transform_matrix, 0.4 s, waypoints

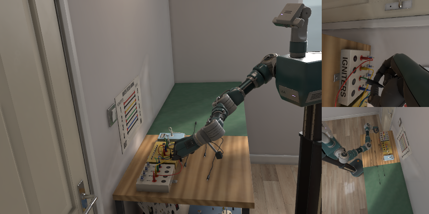R 686 7 137, 13 -68 -72, 98 18 1, 0, tips 17 35 106, 19 56 108, 6 45 65, -10 42 57, -21 41 52. Base. Camera 1130 1194 851, -29 -89 -34, -94 33 -8
matrix: -0.125 0.984 0.130 0.686 0.709 0.180 -0.682 0.007 -0.694 0.007 -0.720 0.137; gripper: 0.000; thumb: 0.017 0.035 0.106; index: 0.019 0.056 0.108; middle: 0.006 0.045 0.065; ring: -0.010 0.042 0.057; little: -0.021 0.041 0.052
base: 0.000 0.000 0.000

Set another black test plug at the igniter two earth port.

matrix: -0.183 0.887 0.424 0.732 0.401 0.462 -0.791 -0.018 -0.897 0.025 -0.441 0.133; thumb: 0.018 0.039 0.105; index: 0.019 0.052 0.106; middle: 0.006 0.045 0.064
